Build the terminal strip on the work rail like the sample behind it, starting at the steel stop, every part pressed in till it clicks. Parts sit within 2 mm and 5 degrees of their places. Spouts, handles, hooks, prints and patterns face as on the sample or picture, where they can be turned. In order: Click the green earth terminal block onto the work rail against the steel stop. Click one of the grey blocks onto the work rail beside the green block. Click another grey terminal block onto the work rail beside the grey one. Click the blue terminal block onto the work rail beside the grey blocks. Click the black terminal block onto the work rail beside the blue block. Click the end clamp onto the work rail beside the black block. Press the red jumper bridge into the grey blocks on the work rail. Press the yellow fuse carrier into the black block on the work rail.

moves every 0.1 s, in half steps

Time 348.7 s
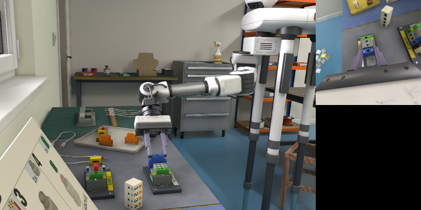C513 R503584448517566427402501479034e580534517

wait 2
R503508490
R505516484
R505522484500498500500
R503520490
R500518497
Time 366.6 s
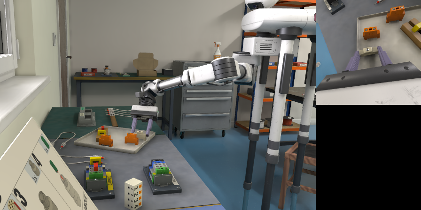C513 R485595530487568427402501519051e564524525

hold
hold
R500480500
R500460497
R505438479500496500500
R512434452500492500500
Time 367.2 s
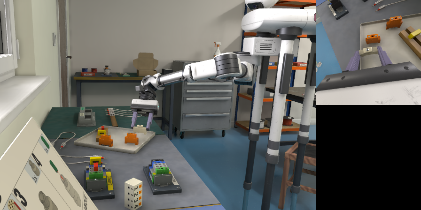C513 R486586527488568427402501518051e565520524

R518452420500486500500
R520480396500482500500
R522498385500480500500
R524500383500480500500
R525498385500480500500
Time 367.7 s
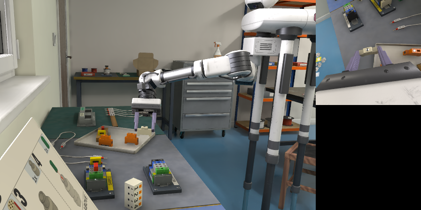C513 R492581500500568427400502502051e575517520

R524500383500480500500
R524500383498480501500
R525502385498480501500
R524502391500482500500
R522506397500484500500
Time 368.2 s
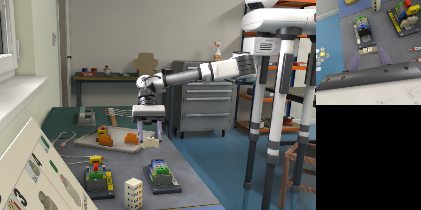C513 R498582471513568428401502484051e579520518

R517514411498488501500
R512520429498492501500
R509522449499496498500
R507522465500498500500
R503516480
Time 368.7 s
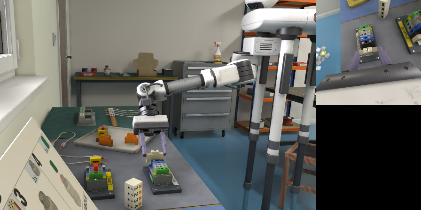C513 R501587456517568428402501479051e577525518

R503508490
hold
hold
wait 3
R503510490499498498500
R504520482497498500500
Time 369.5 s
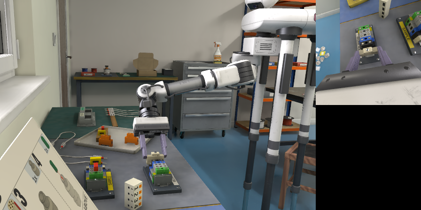C513 R502588455517567428402501478051e577526518

R504524482
R503520490
R502516496
R500518500
R500518500
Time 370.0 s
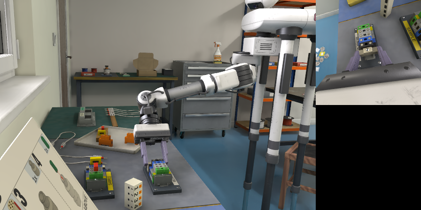C513 R503592452517566427403501478051e577529518

R500524500
hold
hold
R498516501
R498510501
R498506501
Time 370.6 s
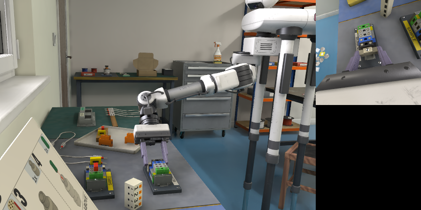C513 R503592452517566427403501478051e577529518

R500504500503500500512
R498502501
hold
hold
R500500500500500500500
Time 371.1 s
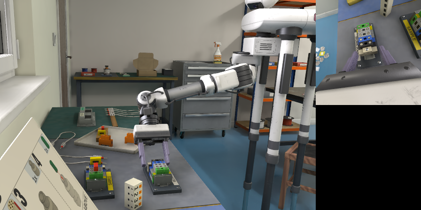C513 R503592452517567428402501478063e577529518

hold
R500500500
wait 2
R499482506
R497462512
R488438528
R480430547500500500485
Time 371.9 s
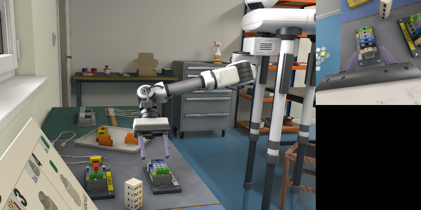C513 R502588454517567428403501478063e577525518

R462448570
R451474588
R442492597499502498500
R440498598
R440500598
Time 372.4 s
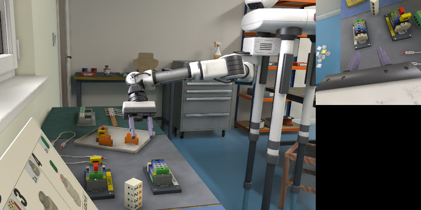C513 R489578476517566427402501479048e568521523

R439502599
R439502599
R440502598500502500500
R440500598
R440500598
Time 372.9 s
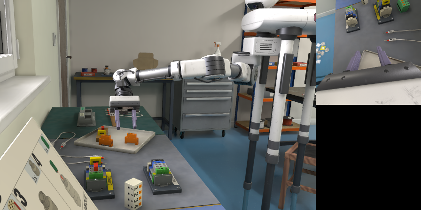C513 R473578501516566427402501480048e552522533

R440502598
R440502598500502500500
R440500598
R440500598
R442502594
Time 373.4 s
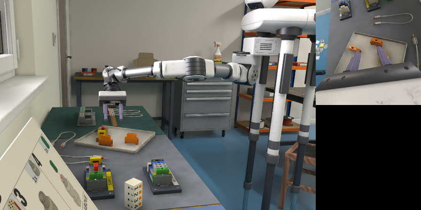C513 R458578526515566426402501480048e536525549

R446502589502502499500
R454502576
R462504563
R471510541
R479514525
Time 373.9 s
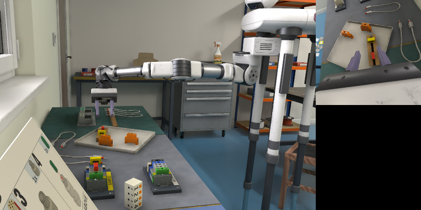C513 R446579544515566427402501481048e525529567

R489512508
R496506501
R499502496
hold
hold
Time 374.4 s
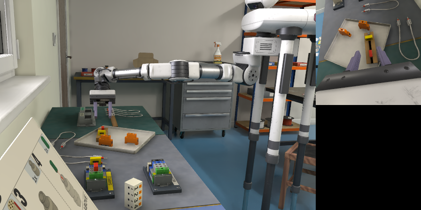C513 R445581545515566426402501481048e524530570

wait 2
R501514494497500500476
R502528489
R501542487497502500500
R501544487
R500538490
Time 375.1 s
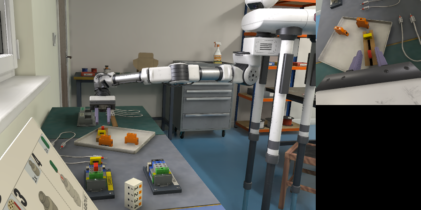C513 R445588543515565425402501482029e524534569

R501528492
R500516497
R502508499
R500504500
hold
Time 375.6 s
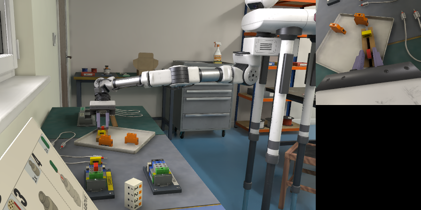C513 R445592542514565425402501482024e524536569

R500500500500500500476
hold
R500500500
hold
hold
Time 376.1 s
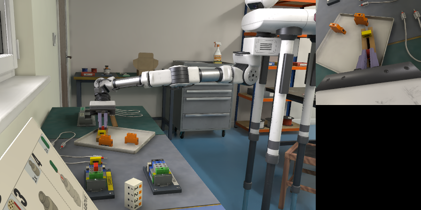C513 R445592542514565425402501482010e524536569

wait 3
R500482500
R502460499
R506430491
R513420478
R529436449
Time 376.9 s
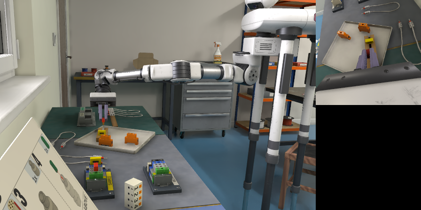C513 R446580540514565425402501482010e526529565

R545464420500498500500
R555486403
R557494399
R558500400
R558500400500498500500
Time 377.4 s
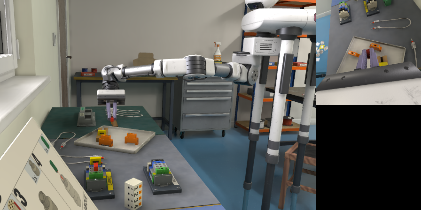C513 R460576517515565425402501481010e539523545

R558500400
R557500399
R557500399
R556498400500498500500
R558498400
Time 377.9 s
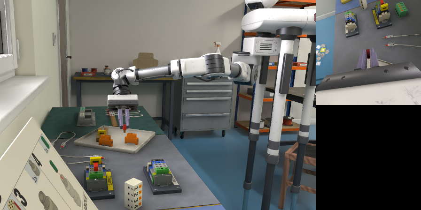C513 R475576491516565426402501480010e555521531

R558500400
R558500400498500501500
R557500401
R558500400
R558500400500498500500
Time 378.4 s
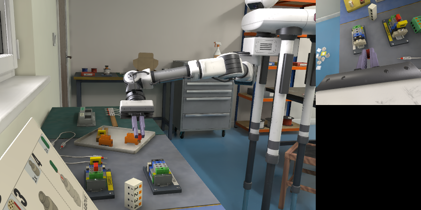C513 R490576466516565426402501480010e569520523

R555500403
R551502411
R543504424
R534506435
R525508449
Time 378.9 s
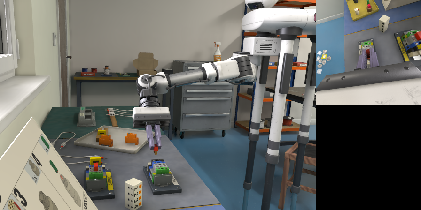C513 R503577445517565426402501479010e576522519

R517510463
R509508479
R503506490
hold
R500502500
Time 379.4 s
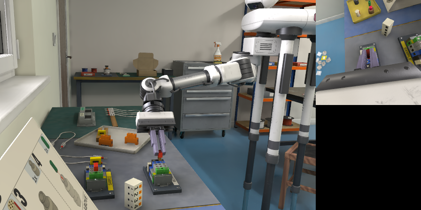C513 R505578439517565426402501479010e577524519

hold
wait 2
R502506496500498500500
R506514491
R504518492
R500516497
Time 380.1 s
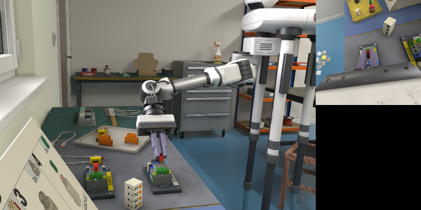C513 R506581438518565426403501478010e577525518

R500516500
R500518500
R500520500
R500516500
R498514501
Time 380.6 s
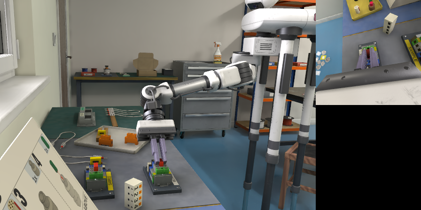C513 R506584438518565426402501478010e576527518

R500520500
hold
hold
R498528501
R500536500
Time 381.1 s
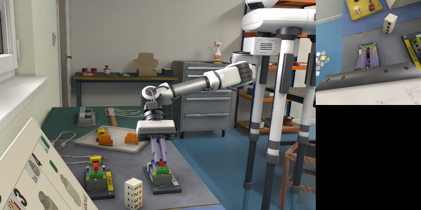C513 R506584438518564425402501478010e576527518

R500540500
R498544501
R498546501
hold
hold
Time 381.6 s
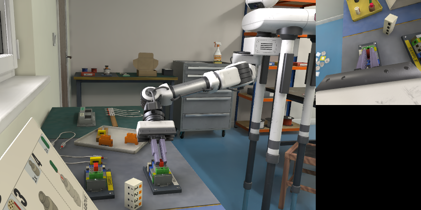C513 R506585438517563424402500478010e576528518

R498532501
R498518501
R498510501
R497504500504500499512
R497502500
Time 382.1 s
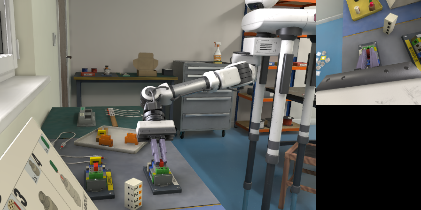C513 R506585438518564425403501478010e576527518

hold
hold
hold
hold
R499484508
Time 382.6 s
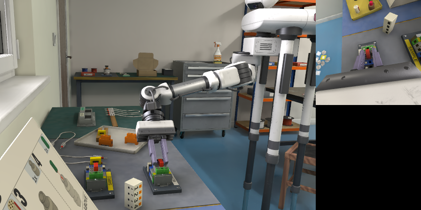C513 R506585438518565426403502478022e576527519

R495468521
R483454542
R469456562500502500526
R452470580
R443488589500502500500
